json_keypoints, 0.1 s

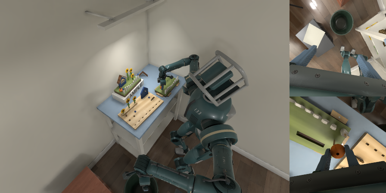R 246 -444 102, 1 1 -100, -3 100 1, 37. L 459 340 240, 0 0 -100, 0 -100 0, 110. Base. Camera 427 508 1060, 0 -66 -75, -100 7 -6
{"right": {"points": [245.2, -445.0, 221.5, 246.9, -472.5, 101.3, 245.4, -415.6, 101.7]}, "left": {"points": [459.1, 340.5, 359.6, 459.2, 275.5, 239.6, 459.1, 405.5, 239.6]}, "base": [0.0, 0.0, 0.000]}

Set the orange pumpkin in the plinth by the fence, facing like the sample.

{"right": {"points": [237.9, -453.6, 214.9, 238.0, -463.4, 94.8, 237.9, -442.6, 95.0]}, "left": {"points": [459.2, 340.6, 359.2, 459.3, 275.6, 239.2, 459.2, 405.6, 239.2]}, "base": [-0.2, -0.1, 0.000]}
